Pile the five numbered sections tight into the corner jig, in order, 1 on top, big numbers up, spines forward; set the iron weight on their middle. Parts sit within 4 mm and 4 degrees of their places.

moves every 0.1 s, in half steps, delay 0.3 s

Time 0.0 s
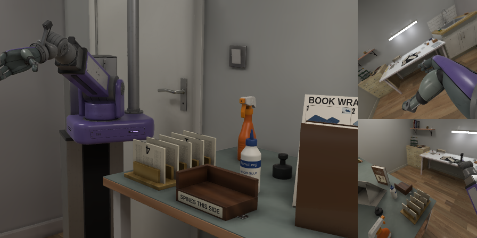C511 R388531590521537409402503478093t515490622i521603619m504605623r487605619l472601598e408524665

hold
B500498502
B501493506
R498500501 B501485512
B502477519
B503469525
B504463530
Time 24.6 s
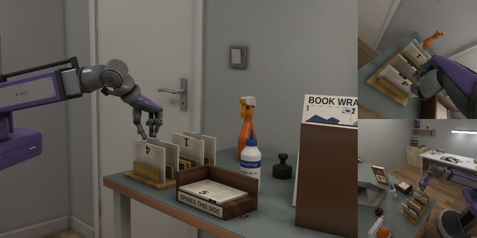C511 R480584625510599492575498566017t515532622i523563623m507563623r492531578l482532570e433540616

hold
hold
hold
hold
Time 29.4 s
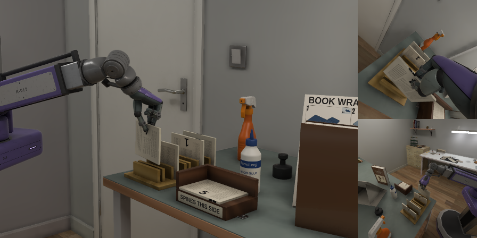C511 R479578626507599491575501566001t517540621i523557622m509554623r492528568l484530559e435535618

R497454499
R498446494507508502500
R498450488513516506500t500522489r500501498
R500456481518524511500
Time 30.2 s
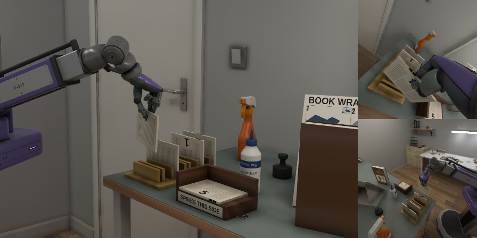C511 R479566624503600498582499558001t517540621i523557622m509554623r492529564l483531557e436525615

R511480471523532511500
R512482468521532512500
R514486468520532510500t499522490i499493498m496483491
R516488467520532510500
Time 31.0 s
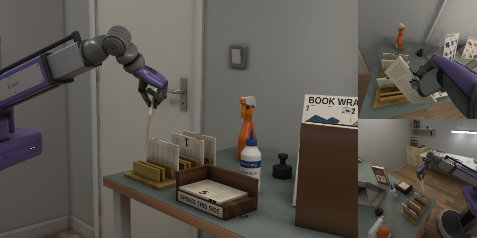C511 R484557613493595532599502514001t517540621i523558622m507554623r492529564l483531557e440519601

R522498461520532510500
R524500458521532512500
R523502456521532512500
R525504455521532512500t498521489m498485491
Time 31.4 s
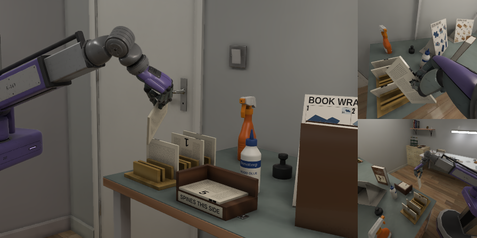C511 R489556606495588548599510492001t517540621i523558622m507554623r492529564l483531557e443519593

R525504455523532511500
R526506453524530513500
R526508453522530514500
R526510453522530514500
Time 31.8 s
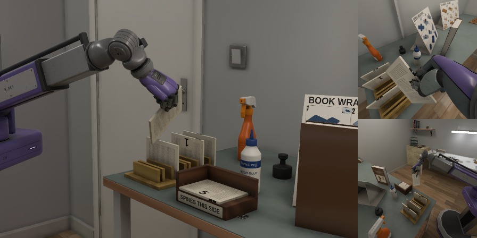C511 R495556597500579562593522472001t517540621i523558622m507554623r492529564l483531557e447521585

R526510453523530511500
R526514453523530511500
R525516451524530513500
R525518451524530515500
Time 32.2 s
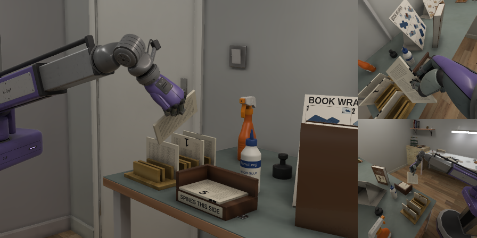C511 R501558588508567573582537457001t516540621i522558622m506554623r492529564l483531557e452523575

R524520454524528515500t498521490i500492497
R523524456524528513500
R521526457524528513500
R520530459524530515500
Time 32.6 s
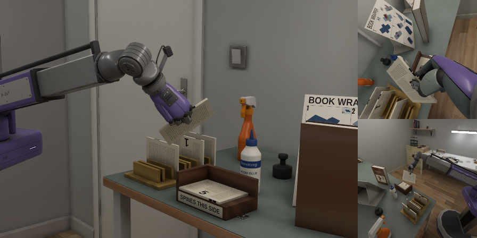C511 R507561578519555581568553449001t516540621i522558622m506554623r492529564l483531557e457527565

R519532462524528515500t498521490i499494498
R516536467524528515500
R511540471525526517500
R506544475525526517500
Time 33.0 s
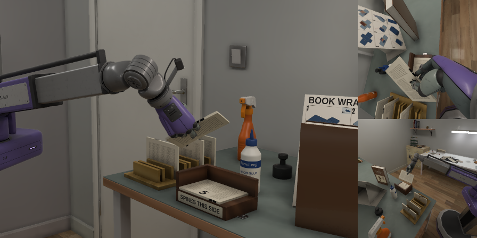C511 R513567569531542585550569448001t516540621i524558621m506554623r492529564l483531557e461533556

R504550480526526519500
R500552487526524519500
R497554492524524521500
R492554496524524521500
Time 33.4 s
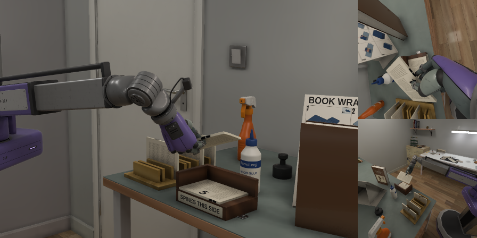C511 R517575562543531585531583454001t516540621i524558622m506554623r492529564l483531557e464541550

R491554499524522521500
R490550501524520521500
R489546504524520521500
R489534504521518518500
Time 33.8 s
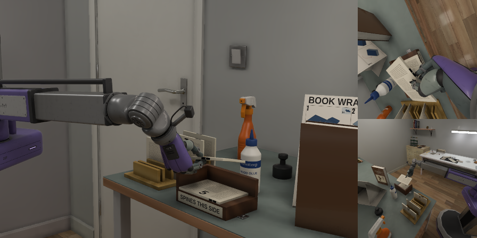C511 R517587560554523581511594467001t516540621i524558622m506554623r492529564l483531557e465552547

R492522503515512514500
R494512502510508509500
R496506501504504505500
hold
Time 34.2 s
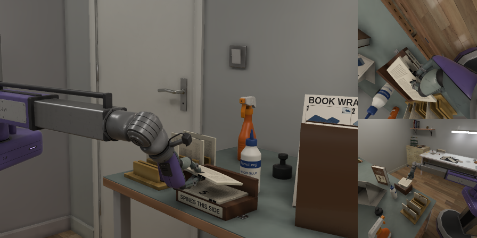C511 R515596560563517576493598483001t516540621i524558622m506554623r492529564l483531557e464561546

R498498501501500502500t497520490i499493498
hold
hold
hold
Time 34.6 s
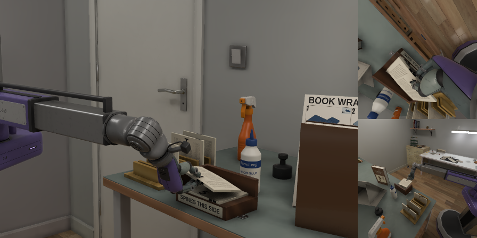C511 R515599560565517574488599488001t516540621i524558622m506554623r492529564l483531557e464563546

hold
hold
R497496503
hold
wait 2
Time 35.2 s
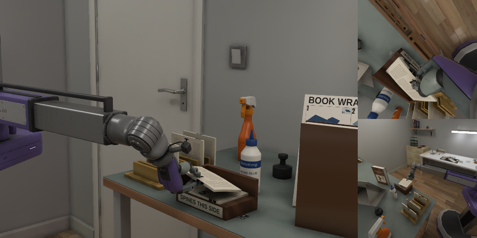C511 R515599560565517574487598488001t515540621i524558622m506554623r492529564l483531557e465562546

R494520502490502489500
R493542505481502481500
R494546506487502486500
R496536508
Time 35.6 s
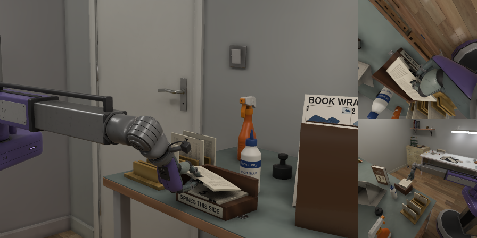C511 R515599561565517574488598488001t515540621i524558622m506554623r492529564l483531557e464562546

R496524506
R496516506t498515493i499495498m499487493
R497506503498500501500t499505498i500498500m500496498
Rt500499500i500501500m501500500r500500501
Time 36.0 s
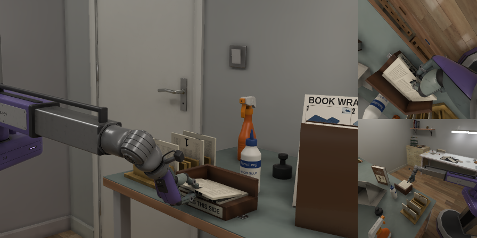C511 R514608562567517572496598480001t515540621i524558622m506554623r492529564l483531557e460570550

Rm501501500r500500501
Ri500501500r500500499
R498498501t500499500i500501500m500501500r500500499
Rt500497500i500504500m500503500
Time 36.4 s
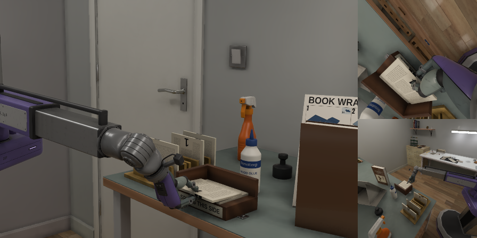C511 R514609562567518572495598480005t515538621i524559622m506556624r492529565l483531557e460572551

Rt499496500i500504500m500504499
Ri500503500m500502500
Rt500499500i500500499m500501500
Ri500498499
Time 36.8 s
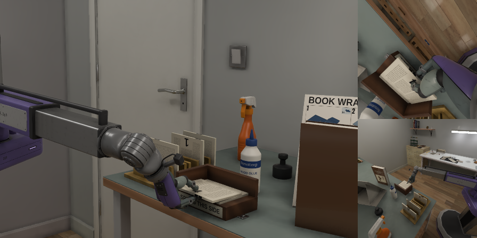C511 R514609562567518572495598480009t515536621i524562623m506559624r493529565l483531557e460572551

Ri500497500
R496498499i500498500r500500501
R486498496r500500501
R473500490r499500500
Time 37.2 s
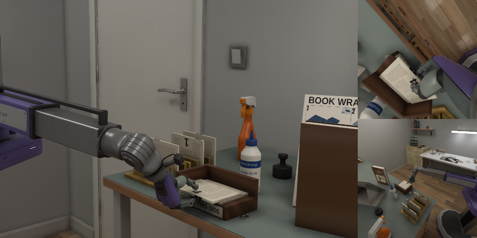C511 R514609562567518572495598480012t515534621i524562622m506560623r493529565l483531557e460572551

R464498489r500500499
R466494488t500499500r500500501l500500501
R478484493t500498500i500502500m500504499r500500504l500500502
R494478500r499499506l500500509
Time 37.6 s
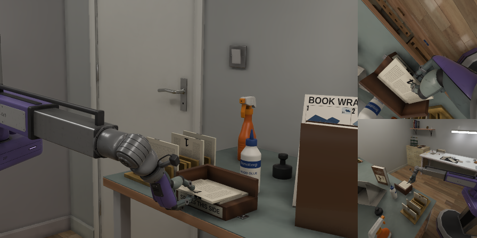C511 R511610561567518572495598480011t515534621i524560622m506560623r492529566l483531557e458572550

R513484514r499502508l499501507
R527492529i500502500l500501506
R527498529r500502505
R520500523r500501503l500501505
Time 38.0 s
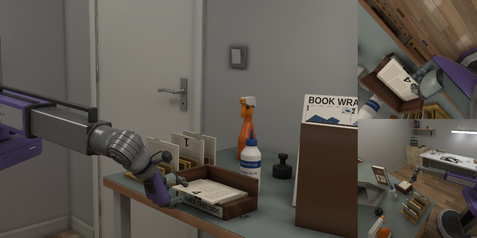C511 R508607560567518572495598480015t515533621i524562623m506564623r492528571l483531562e454570549

R509500514t500499501r500501502l500501505
R501498508
R495498504
Rl500500501
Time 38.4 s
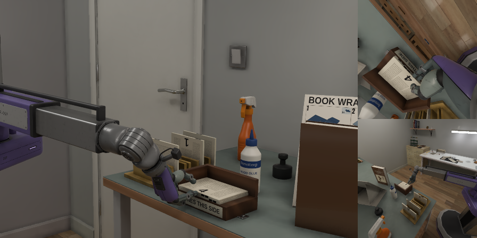C511 R513607565567518572495598480017t515532621i524563623m506564622r492531577l482532568e458570553

hold
hold
R487500492
R477500483499498498500
R475494483492492494500
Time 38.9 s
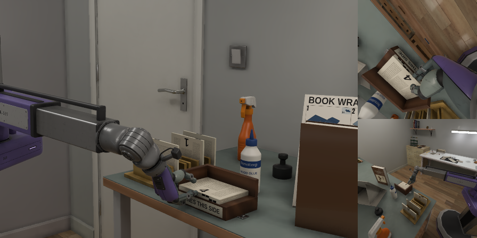C511 R513607566567518572495598480018t515531622i524563623m506564622r492532578l482532570e458570554

R482490491482482491500
R489484499475476490500
R493480505473474488500
R496478512475474488500
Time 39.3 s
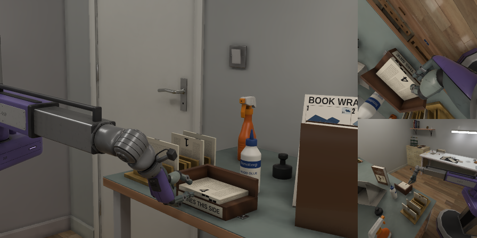C511 R509607563566519573498597477018t515531622i524563623m506564622r492532578l482532570e455570552

R500476517475472488500
R504474524474472486500
R506472530474472486500
R507470533475472488500
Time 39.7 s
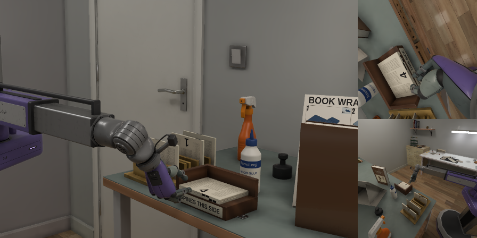C511 R507604564554528580511591461018t515531622i524563623m506564622r492532578l482532570e455565554

R510470535475472488500
R512470540474472486500
R511470545474472486500
R513470549475472488500
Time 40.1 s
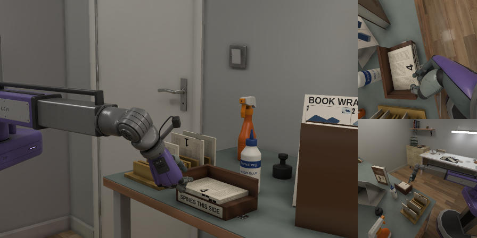C511 R508599570540539583529580448018t515531622i524563623m506564622r492532578l482532570e458559559

R514472552476472487500
R514472552476472487500
R515474554476470487500
R514476559476470487500
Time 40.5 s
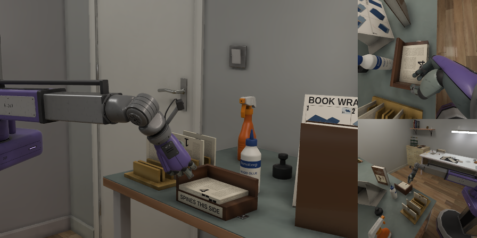C511 R511593579527552581548566442018t515531622i524563623m506564622r492532578l482532570e460553569

R512480559476472487500
R511480564476470487500
R511482562476470487500
R511484564476470487500
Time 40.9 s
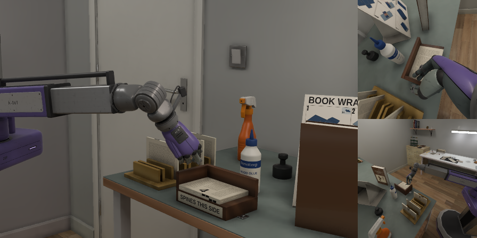C511 R514589590515564576565551444018t515531622i524563623m506564622r492532578l482532570e464548580

R510484566476470487500
R510486564477470489500
R507486563477470489500
R507488563477470489500
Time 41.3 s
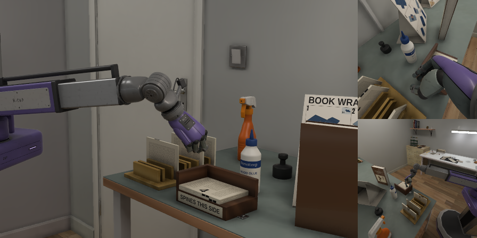C511 R516586603506575565581534452018t515531622i524563623m506564622r492532578l482532570e466544593

R508490565476470487500
R507490563476470487500
R504490562477470489500
R503492563477468489500
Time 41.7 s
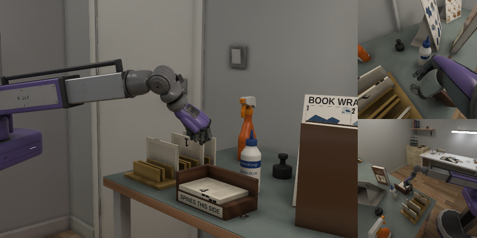C511 R518584617500586552592520467018t515531622i524563623m506564622r492532578l482532570e468541606

R504494560477468489500
R504494560477468489500
R501494559479470488500
R501496557479470488500
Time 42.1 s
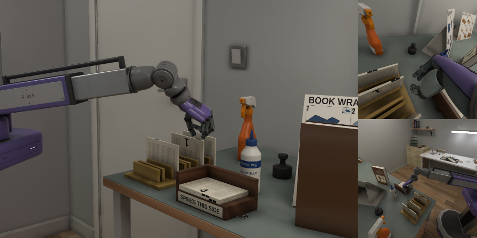C511 R520583630497593536599508486018t515531622i524563623m506564622r492532578l482532570e469539619

R499498553478470491500
R499498551477470489500
R498498549477470489500
R497498546477470489500
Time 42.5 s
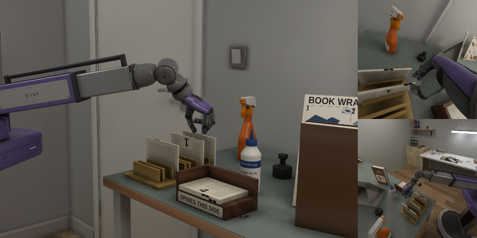C511 R521582642499598519600499509018t515531622i524563623m506564622r492532578l482532570e469539631

R498498543475470490500
R497498541475468490500
R495500535475470490500
R494500532475470490500
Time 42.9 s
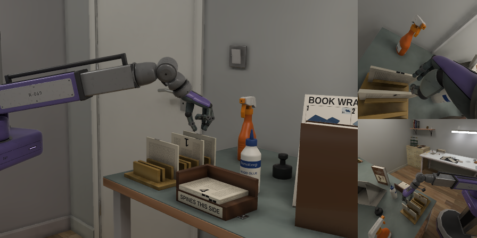C511 R521583652504600502595495531018t515531622i524563623m506564622r492532578l482532570e469539641

R495500527478472491500
R496500520480474492500
R496500512483480493500
R496500508488486496500
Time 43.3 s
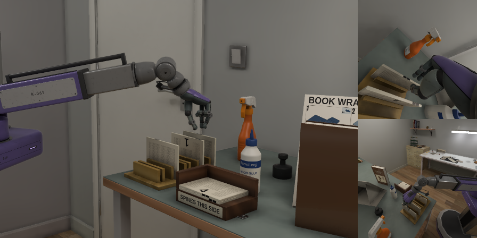C511 R521583659514598485585496552018t515531622i524563623m506564622r492532578l482532570e467539650

R498498505492492496500
R498498501
hold
R497498497500500500500
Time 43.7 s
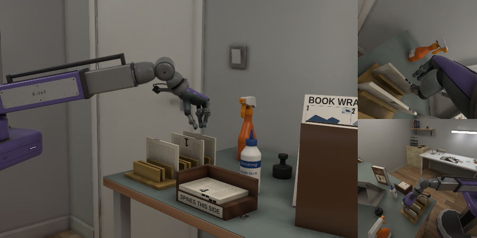C511 R521583662521595475576500565018t515531622i524563623m506564622r492532578l482532570e466539654

hold
R497502499
R497522497
R497544497
R497548497
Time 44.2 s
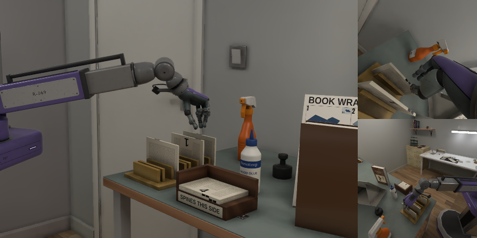C511 R521583663522594474575500566018t515531622i524563623m506564622r492532578l482532570e466539655

R495538498
R495522498
R497510499
hold
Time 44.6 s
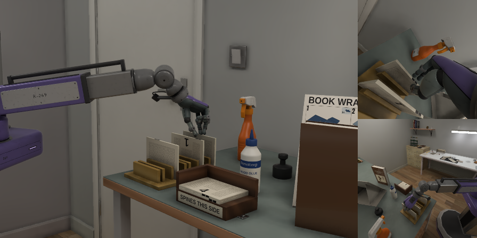C511 R521591662522594474575500566018t515531622i524563623m506564622r492532578l482532570e466546655

hold
Rt500503500i500498500m500499501
Rt500506500i500495499m500496501
Ri500495499m500495500
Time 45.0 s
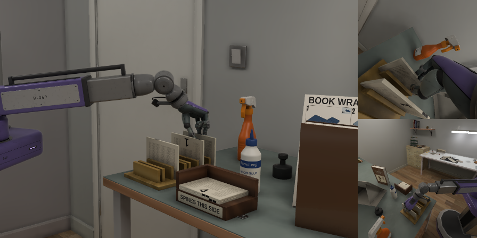C511 R521594662522594474575500566018t515531622i524563623m506564622r492532578l482532570e466549655

Rt500505499i500496499m500494499
Rt500505500m500494500
Ri500501500m500495500
Rt500499500m500501500
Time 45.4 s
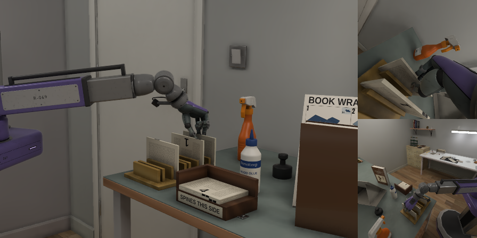C511 R521594663522594474575500566008t515537622i524559622m506560623r492532578l482532570e466549655

Rm500501499
hold
Rt501508497i500502500m500495498
Rt502518493i499497499m500490496r500499496l501500497
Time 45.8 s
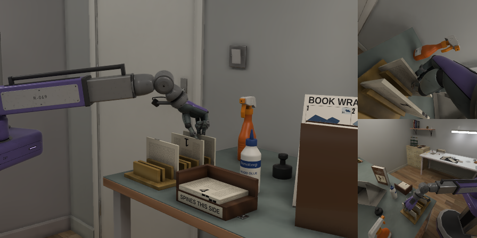C511 R521594663522594474575500566006t515538623i524559622m506558623r492532578l482532570e466549655

Rt503526488i498492498m499486494l501499496
R497494499t503525488i498491498m498485493r500499496l502499496
R497480499m498484492r500499496l502499496
R497460499t504523488i499492497m500483491r500499496l501500496
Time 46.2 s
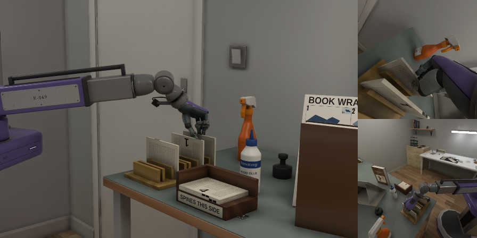C511 R521594662522594474575500566003t515541621i523559622m507557623r492531576l482532568e466549655

R497430497r500499496l501499496
R497412497r500499496l501499496
R497434499t501524488m497484492r500499496
Rr500499496l500500498
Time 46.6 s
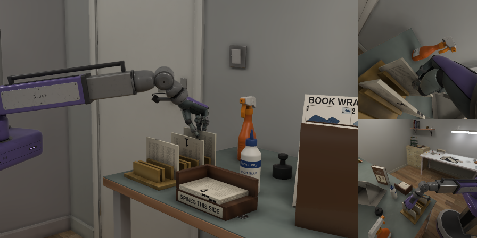C511 R521589663522594474575500566001t515541621i522558622m506557623r492530572l483531563e466546655

Rt499523488m496486493r500499496
hold
Rt499522488i499490497r500500496l500501499
hold
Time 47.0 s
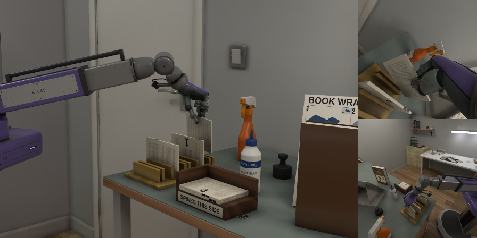C511 R521579662522594474575500566001t518542621i523559622m508556623r492528568l484530559e466535655

R497498497
Rt499522489r500501498l501500500
R499500496
Rt498522489
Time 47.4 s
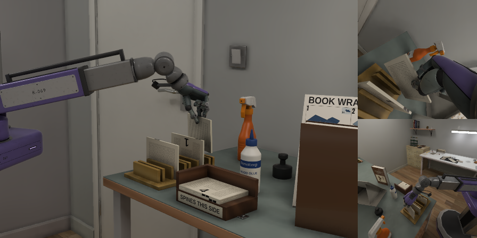C511 R521579662522594474575500566000t517542621i522560622m503555622r492528565l483531557e466536655

hold
hold
R497474499t497522488m503486492
R496450495
R500436481506500494500
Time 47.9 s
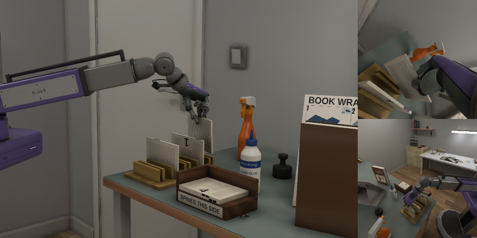C511 R521579662522594474575500566001t516542621i522559622m502555622r493529564l483531557e466536654

R501436461513500487500
R503438442517500481500
R502440425519498476500t497522489m504485492
R498444410521498474500
